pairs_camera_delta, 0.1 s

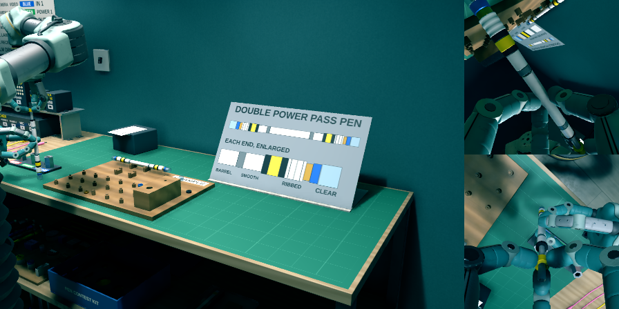R -564 -119 1238, 0 95 30, -93 -11 36, 11, tips 0 -13 131, 12 7 132, -11 7 132. L -568 -38 1255, 100 -1 1, -1 -29 96, 5, tips 0 16 147, 5 -6 143, -6 -6 143. Base. Camera 446, 0 -96 -29

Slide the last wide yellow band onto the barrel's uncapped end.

R: position x=+0 y=+20 z=+6 grip=-11 thumb thumb_x=+0 thumb_y=+3 thumb_z=-2 index index_x=-2 index_y=-1 index_z=-1 middle middle_x=+2 middle_y=-1 middle_z=-1 | L: position x=-1 y=+3 z=+1 rotation rx=-0.3 ry=-0.2 rz=+0.3 grip=-5 thumb thumb_x=+0 thumb_y=-20 thumb_z=-11 index index_x=-14 index_y=+12 index_z=-11 middle middle_x=+15 middle_y=+11 middle_z=-11 | base forward=+0 left=+0 turn_left=+0.0
